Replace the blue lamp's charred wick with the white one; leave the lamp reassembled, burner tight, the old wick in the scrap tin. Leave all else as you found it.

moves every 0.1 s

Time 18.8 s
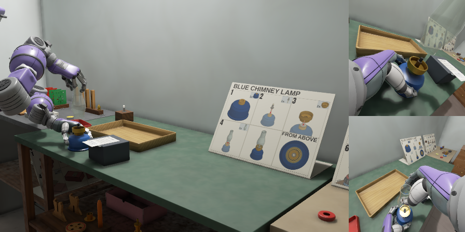C513 R404558627514587548596500472029t515524625i523568625m506568626r490543556e373552544 L402613629549555433419500441079t515501625i524407625m506406625r490458556e329582715

R516499513
R524499519
R532501525
R536504529
R538508531
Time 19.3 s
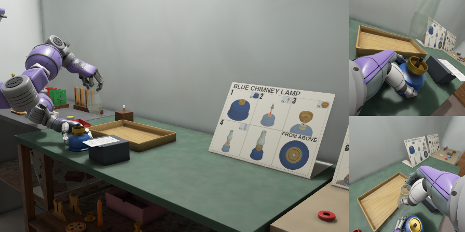C513 R419559639514587548596500472029t515524625i523568625m506568626r490543556e377552555 L402613629549555433419500441079t515501625i524407625m506406625r490458556e329582715

R540512531
R540516530
R538519529
R536523529501501499500
R535525528
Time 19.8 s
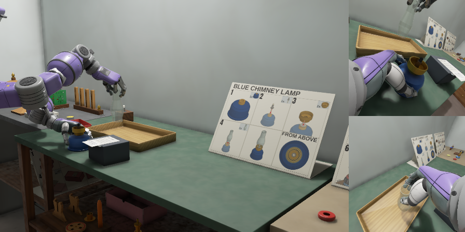C513 R439569655514587548596500471029t515524625i523568625m506568626r490543556e379554573 L402613629549555433419500441079t515501625i524407625m506406625r490458556e329582715

R532526526500501499500
R530526524
R525526519
R518524514501501499500
R512521509
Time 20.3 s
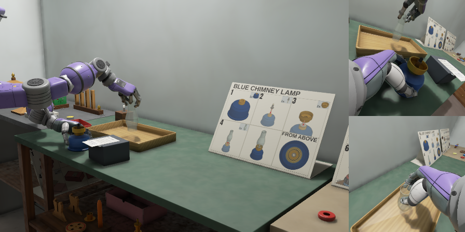C513 R452583666515587548596500471029t515524625i523568625m506568626r490543556e377558590 L402613629549555433419500441079t515501625i524407625m506406625r490458556e329582715

R507519506t501512497i500496499
R503514503
R501510501
R500506500
R500504499
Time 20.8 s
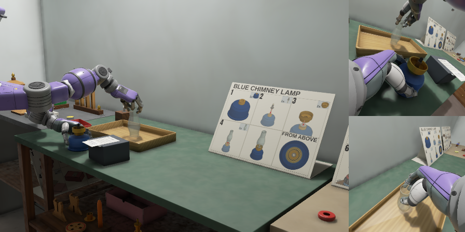C513 R454589667515586548596500470029t515524624i524568625m506568626r490543556e377561592 L402613629549555433419500441079t515501625i524407625m506406625r490458556e329582715

Li499520500m498517499r500499500
hold
hold
Rt500506499i500498500m500496499
Rt499500500i500499500m500499500
Rt500499500i500501500m500501500
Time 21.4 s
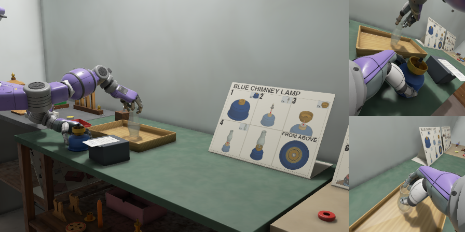C513 R454589667515586548595499470031t516523625i524568626m506569626r490543556e377561592 L402613629550555433419500441079t515501625i524407625m505406625r490457556e329582715

Rt500499500i500502500m500502500
Rt500498500i500503500m500503500
Rt500498500i500503500m500503500
Rt500496500i500505500m500505500r500499504
Rm500503500r500499505
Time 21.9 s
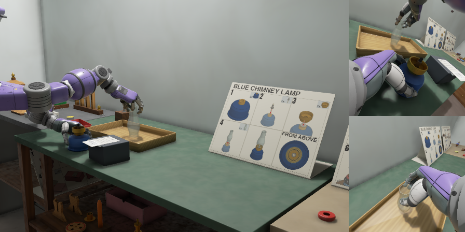C513 R454589667515586548595500470038t516520625i524572626m506573626r490543556e377561592 L402613629550555433419500441079t515501625i524407625m505406625r490457556e329582715

Rt499499500r500499505
Rm500500499r500499505
R500498500t499496500i499504500m500504499r500499505
R499496498t500496500r500499504
R498491495m500504500
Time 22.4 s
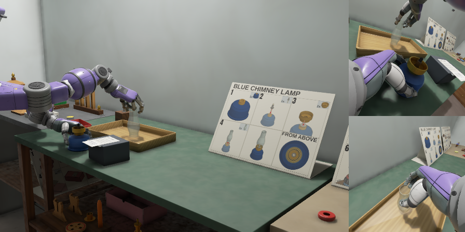C513 R454588667515586548595499470047t515516625i524578626m507578625r490541565e377561591 L402613629550555433419500441079t515501625i524407625m505406625r490457556e329582715

R497484491
R494478486499499501500t500496500i500504500m500504500
R489474481498498501500t500495500i500505500m500505500
R482475479495496500500
R475481477493493500500
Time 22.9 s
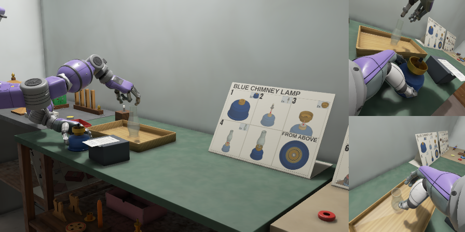C513 R448577658514588545596499473057t515511625i523583626m507583625r490541565e379556581 L402613629550555433419500441079t515501625i524407625m505406625r490457556e329582715

R469487475490490501500
R464494474488488502500
R461499474487487501500 Lt501464498m500517499
R459504474487487501500
R459510476487487501500
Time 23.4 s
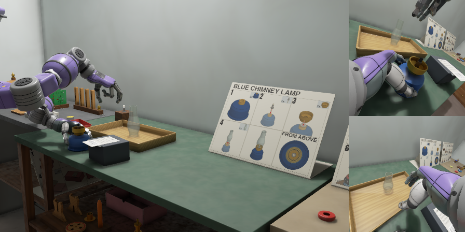C513 R429574644506596528600495494059t515510625i523583626m507584625r490541565e378554563 L402613629550555433419500441079t515501625i524407625m506406625r490457556e329582715

R459515477486486502500
R460519478486487502500
R464522479488488502500
R469522482489489501500
R475520486491491501500
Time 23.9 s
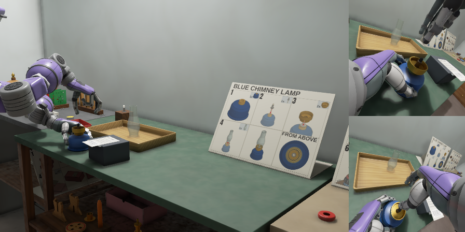C513 R409584631501600507598497518059t515510625i523583626m507584625r490541566e376556550 L402613629549555433419500441079t515501625i524407626m506406625r490457556e329582715

R481515490494494501500
R489510494496497501500
R495506497498506501500
R498502499499521501500
R500500500500535501500e506481527
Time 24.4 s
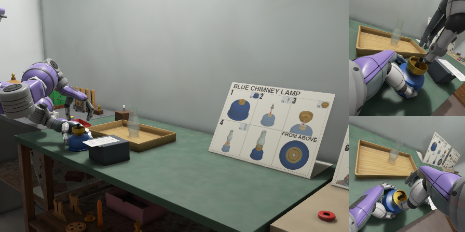C513 R403589627500600500600500510059t515510625i523583626m507584625r490541566e376557551 L402613628549555433419500441079t515501625i524407626m506406625r490457556e329582715

R501500501500545500500e505465536
R501500500500550500500e500456539
R501500499500551500500e496457543
R501499499500551500500e491457545
R501500499499551500500e490469543
